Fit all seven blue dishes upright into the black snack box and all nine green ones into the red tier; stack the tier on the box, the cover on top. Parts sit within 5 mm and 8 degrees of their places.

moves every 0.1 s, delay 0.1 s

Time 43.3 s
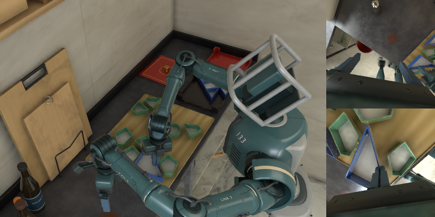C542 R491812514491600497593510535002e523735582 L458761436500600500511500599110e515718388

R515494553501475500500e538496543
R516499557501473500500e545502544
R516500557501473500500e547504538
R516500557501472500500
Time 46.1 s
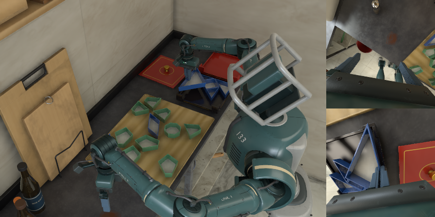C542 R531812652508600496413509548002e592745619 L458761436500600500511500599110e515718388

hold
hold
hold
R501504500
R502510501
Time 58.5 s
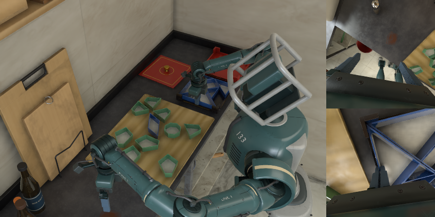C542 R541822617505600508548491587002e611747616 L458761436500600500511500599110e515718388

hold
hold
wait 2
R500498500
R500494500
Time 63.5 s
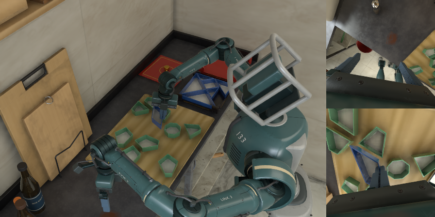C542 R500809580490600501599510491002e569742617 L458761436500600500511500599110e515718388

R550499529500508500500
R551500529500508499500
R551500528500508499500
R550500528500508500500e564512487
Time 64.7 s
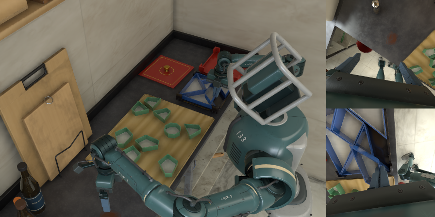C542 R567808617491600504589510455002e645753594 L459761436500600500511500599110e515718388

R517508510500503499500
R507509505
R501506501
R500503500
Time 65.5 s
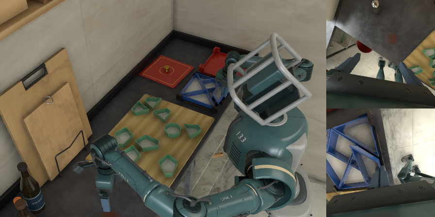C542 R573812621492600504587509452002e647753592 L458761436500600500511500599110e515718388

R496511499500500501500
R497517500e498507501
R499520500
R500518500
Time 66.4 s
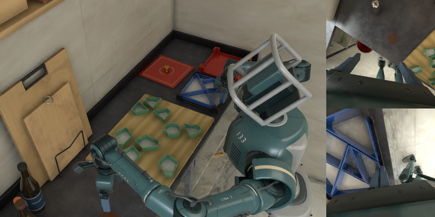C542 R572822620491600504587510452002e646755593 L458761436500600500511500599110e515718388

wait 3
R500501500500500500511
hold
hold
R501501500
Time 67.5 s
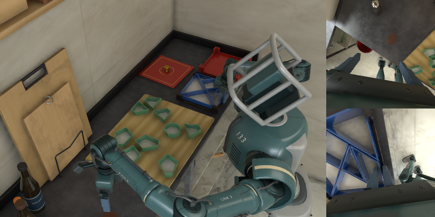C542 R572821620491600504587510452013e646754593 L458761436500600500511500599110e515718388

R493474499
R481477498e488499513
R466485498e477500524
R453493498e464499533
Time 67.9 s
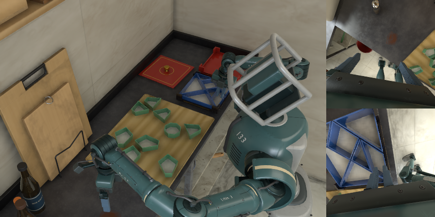C542 R566813620491600504587510452013e644753595 L459761436500600500511500599110e515718388

R446498496e454497536
R443500495e448496534
R442501495
R441500496
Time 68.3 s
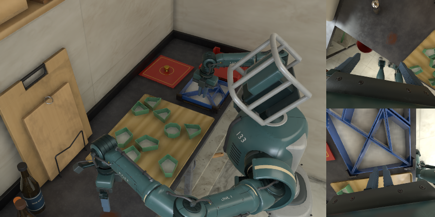C542 R543811618492600504587509452013e625752610 L458761436500600500511500599110e515718388

R442500496
R442500496
R442500496
R441500495
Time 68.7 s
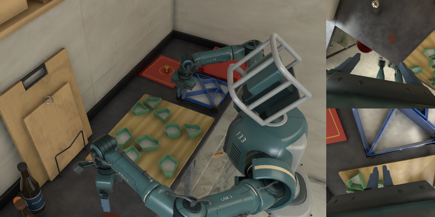C542 R518812617492600504587509452013e599746618 L458761436500600500511500599110e515718388

R443500495
R450502496e449490494
R461506497e458492492
R475508498
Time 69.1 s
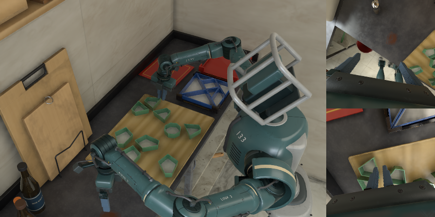C542 R495812615492600504587509452013e574742618 L458761436500600500511500599110e515718388

R489509500
R497506500
hold
R500501500
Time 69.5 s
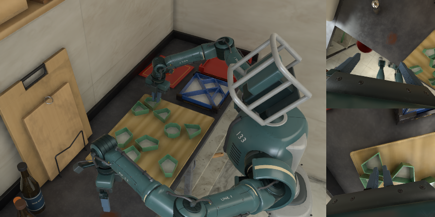C542 R490815614492600505587510452013e567741616 L458761436500600500511500599110e515718388

hold
hold
R501504500
R502508500500499499500
R502514500
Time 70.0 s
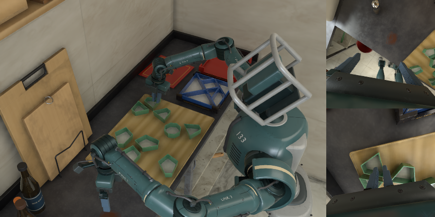C542 R491817614492600505588509453013e567742616 L458761436500600500511500599110e515718388

R501518500
R500516500
R500510500
hold
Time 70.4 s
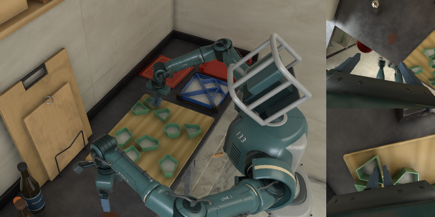C542 R491823614492600504588509453013e565743616 L458761436500600500511500599110e515718388

R500501500
R499500500500500501487
hold
hold
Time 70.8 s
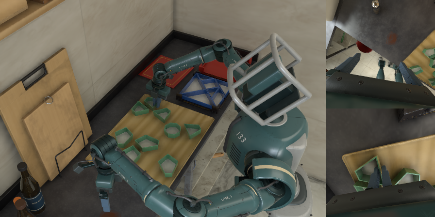C542 R491824614492600505588510453003e565743616 L458761436500600500511500599110e515718388

hold
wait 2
R500495500
R501488500
R502478501500501500500
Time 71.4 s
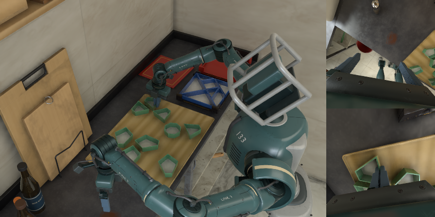C542 R491823614492600505588509453002e566743616 L458761436500600500511500599110e515718388

R505470504500503500500
R514465512500508500500
R526465520500514499500
R538471529500520499500
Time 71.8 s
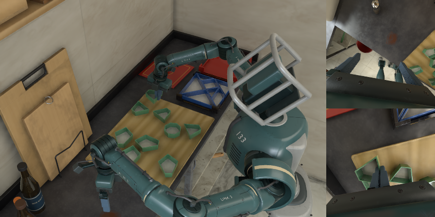C542 R494811617492600505585510448002e571741617 L458761436500600500511500599110e515718388

R545480534500524500500
R548490536500526500500
R548496536500527500500
R548499536500526499500
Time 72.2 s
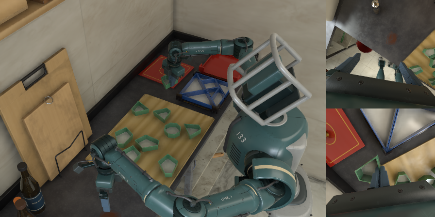C542 R514802632494600507558509419002e594744619 L458761436500600500511500599110e515718388

R548500536500526499500
R549500536500526500500e533513493
R548500536501526500500e529513493
R548500536501527500500e524511493
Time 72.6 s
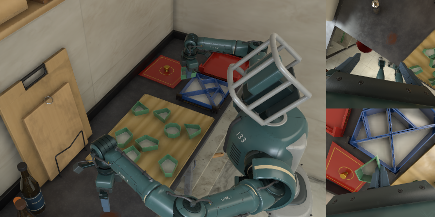C542 R533802646497600508528509404002e605748617 L458761436500600500511500599110e515718388

R548499535500526499500
R548499535500526499500
R548500535501526500500
R546500534501525500500
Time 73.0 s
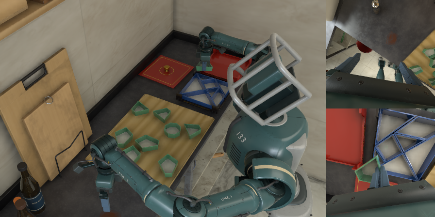C542 R554802662501600508488509401002e614751614 L458761436500600500511500599110e515718388

R543499531501523500500e505505498
R532499523500517499500e501503499
R520501515500511499500
R509502507
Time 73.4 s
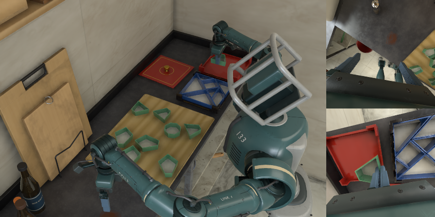C542 R572802675505600507455509411002e617752613 L458761436500600500511500599110e515718388

R502504502501501500500
R500504500
R500502500
R500501500
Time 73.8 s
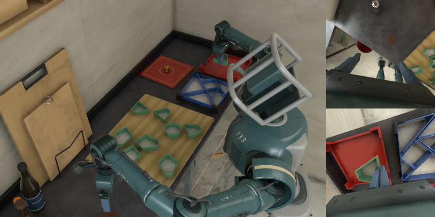C542 R574804676505600508452510413002e617753613 L458761436500600500511500599110e515718388

hold
hold
hold
R497503497
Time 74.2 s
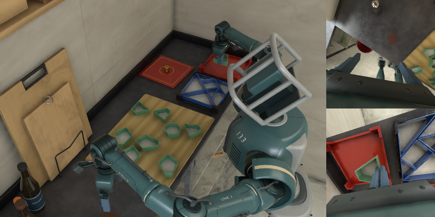C542 R574804676505600508453509412002e617753613 L458761436500600500511500599110e515718388

R494508495
R496513497
R499516499
R500517500
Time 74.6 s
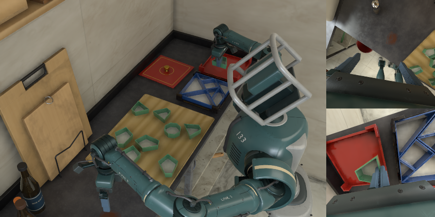C542 R572809675505600508453510412002e618753613 L458761436500600500511500599110e515718388

R500517500
R500517500
R500518500e499504500
R500518500e498505500
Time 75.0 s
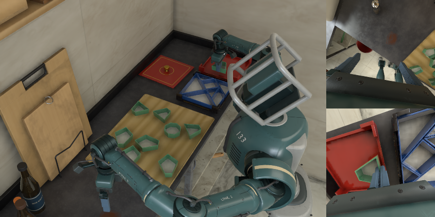C542 R573816675505600508453510412002e617753613 L458761436500600500511500599110e515718388

R500517500e498503500
R500513500e498500501
R500509500e498501501
R500504500
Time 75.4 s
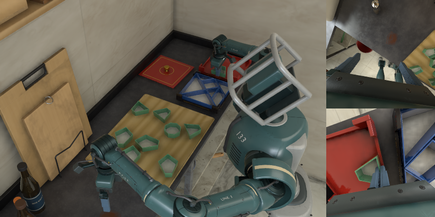C542 R572822675505600508453510413002e616754613 L458761436500600500511500599110e515718388

R500503500
hold
hold
R500501500
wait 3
R500500500
hold
hold
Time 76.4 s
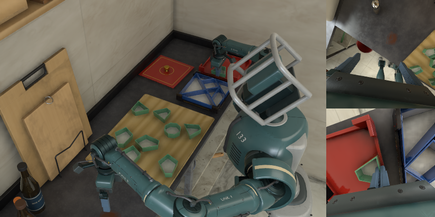C542 R572822675505600508453509413002e616754613 L458761436500600500511500599110e515718388

hold
R500500500500500500511
hold
hold
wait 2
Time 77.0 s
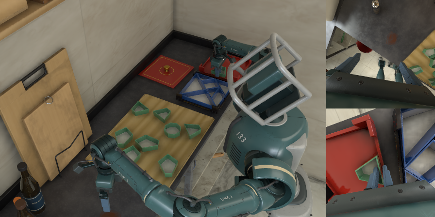C542 R572822675505600508452509413013e616754613 L458761436500600500511500599110e515718388

R500498500
R500495500
R498486499500498500500
R495475497500496500500
R485475491500489500500
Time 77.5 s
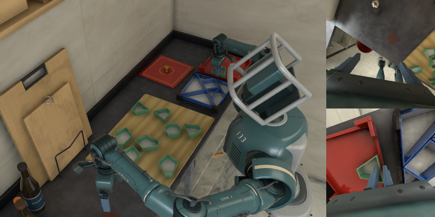C542 R572818675505600508454509412013e617753613 L458761436500600500511500599110e515718388

R473484483500478500500
R462493476500469499500e495499502
R455498471500464499500e490499504
R452500470500462500500e487497505
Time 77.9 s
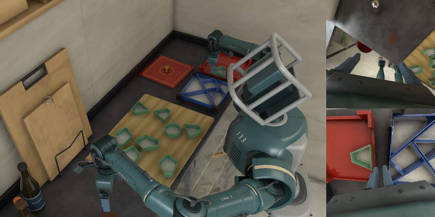C542 R559812667502600510488510401013e615753614 L458761436500600500511500599110e515718388

R453500470499462500500e484493506
R452500469499462500500e479493507
R452501469499462500500
R452500469500462500500
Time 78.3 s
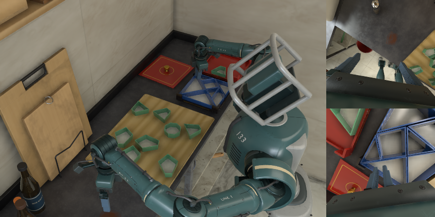C542 R538812653497600509544509411013e606749617 L458761436500600500511500599110e515718388

R453501469500462500500
R453500468499462500500
R453500469499462500500
R453500469500461501500
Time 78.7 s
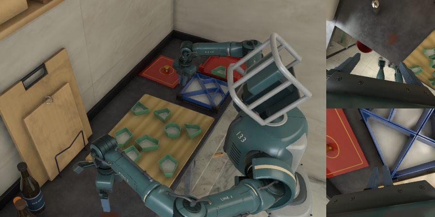C542 R518812639493600505586509449013e591744619 L458761436500600500511500599110e515718388

R453500468500462501500
R454500468499462500500e456487495
R453500469499462500500e453489493
R454499470500462500500e453491489
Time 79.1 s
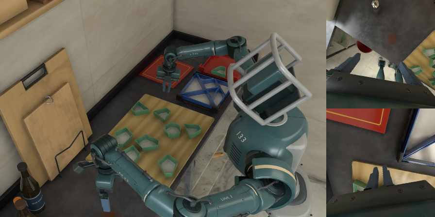C542 R500812627491600500600509497013e577741618 L458761436500600500511500599110e515718388

R455501468500462500500e453496486
R458502471500465501500e456499484
R465506476500470501500e462502484
R477508484500480500500e475506488
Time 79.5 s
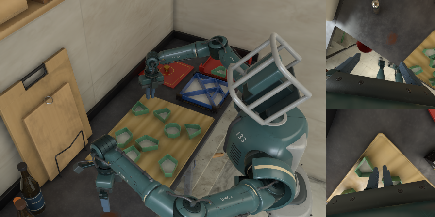C542 R479813613493600495583509555013e553739610 L458761436500600500511500599110e515718388

R489510492500490500500e486505493
R497508498
R499504500500499501500
hold
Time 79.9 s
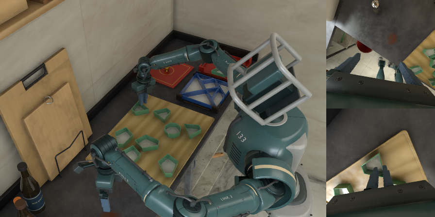C542 R474816610493600494574509566013e550740609 L458761436500600500511500599110e515718388

hold
hold
R501503500
R502507500
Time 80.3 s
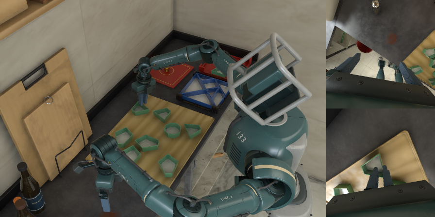C542 R474817610493600494574510566013e550740609 L458761436500600500511500599110e515718388

R502513500
R501517500
R500515500
R500509500
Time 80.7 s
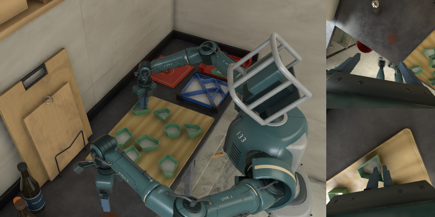C542 R475823610493600494574510566013e549743608 L458761436500600500511500599110e515718388

hold
R500501500
R499500500500500500487
hold
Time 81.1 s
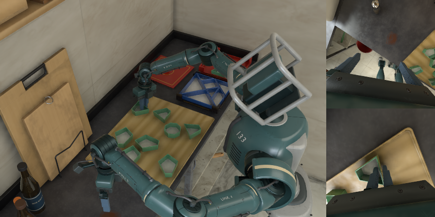C542 R475824610493600494574510566012e549743608 L458761436500600500511500599110e515718388

hold
hold
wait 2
R500495500
R501488500
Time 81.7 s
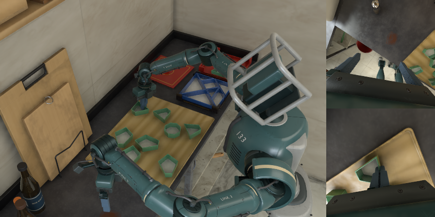C542 R475824610493600494574509566002e549743608 L458761436500600500511500599110e515718388

R502477501
R507469504500502500500
R519468511500505500500
R532474519500508500500
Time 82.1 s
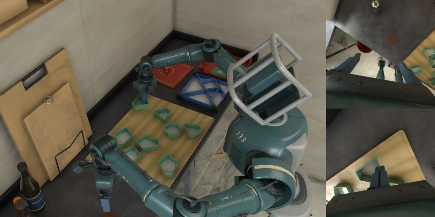C542 R477813611492600494576510565002e552740610 L458761436500600500511500599110e515718388

R543485526499512500500
R550494529499514500500
R553499530500514499500
R554500531500514499500
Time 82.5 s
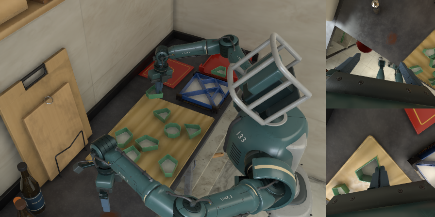C542 R496808622491599495586510550002e571739617 L458761436500600500511500599110e515718388

R553500531500514500500
R554500531500514500500
R553500530500514499500
R553500530500514499500e543519492
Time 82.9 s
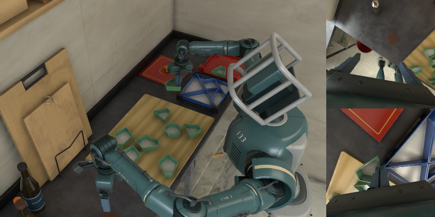C542 R520808636490599497595510531002e594745619 L458761436500600500511500599110e515718388

R554500531500514500500e542519490
R553500530500514500500e538516488
R553500530501514499500e532512488
R553500530500514499500e529511487
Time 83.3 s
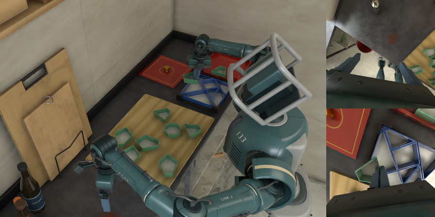C542 R545808650490600499599510507002e616753614 L458761436500600500511500599110e515718388

R554500531500514500500
R554499531500514500500
R553499530500514499500
R553500530501514499500e513505492
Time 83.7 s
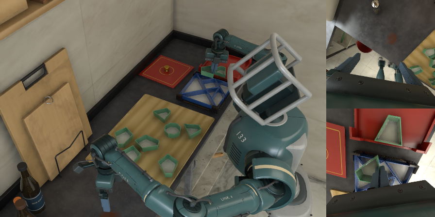C542 R566808662490600500599510489002e624756610 L458761436500600500511500599110e515718388

R553500530501514500500
R553500530500514500500
R553500531500514500500
R551500530501514500500e496498504
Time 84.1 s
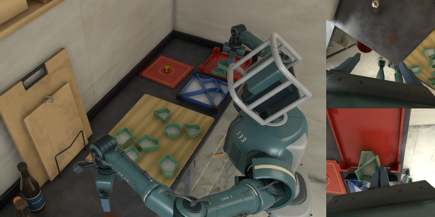C542 R592808677490600502593510466002e628756607 L458761436500600500511500599110e515718388

R544504525501512499500
R533507519501508499500
R519509512501505499500
R508510505
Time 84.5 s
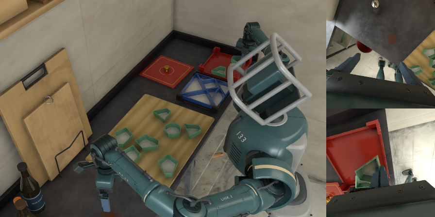C542 R607811685492600504588509453002e625755609 L458761436500600500511500599110e515718388

R501507502
hold
R499500500
hold
hold
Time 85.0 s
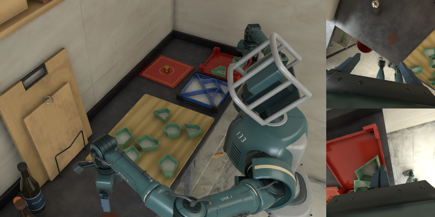C542 R607813686492600504588509453002e625756609 L458761436500600500511500599110e515718388

R499505499
R498511497
R498517497
R499520499
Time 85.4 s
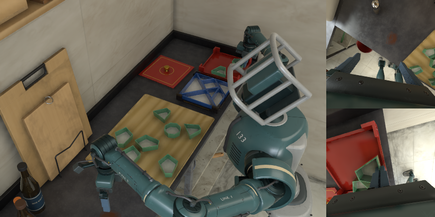C542 R607817685492600504588509453002e625757609 L458761436500600500511500599110e515718388

R500518500
R500513500
R500507500
hold
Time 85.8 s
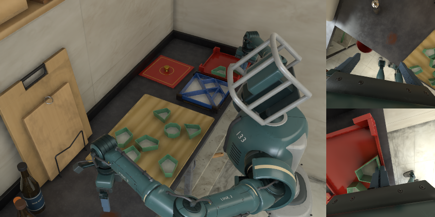C542 R606823685492600504588509453002e624759609 L458761436500600500511500599110e515718388

hold
R500501500
hold
hold
hold
R500500500
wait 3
R500500500500500500511
hold
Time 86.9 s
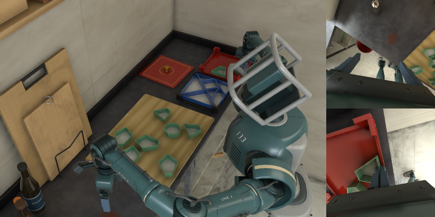C542 R606823685492600504588509453002e624759609 L458761436500600500511500599110e515718388

hold
hold
hold
R500498500
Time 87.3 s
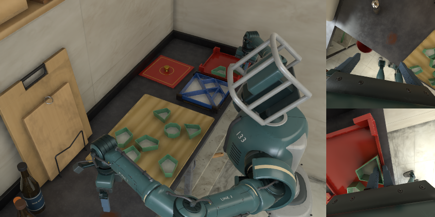C542 R606823685492600504588509453013e624759609 L458761436500600500511500599110e515718388

R500495500
R498486498
R496475496500499500500
R488474488500496500500
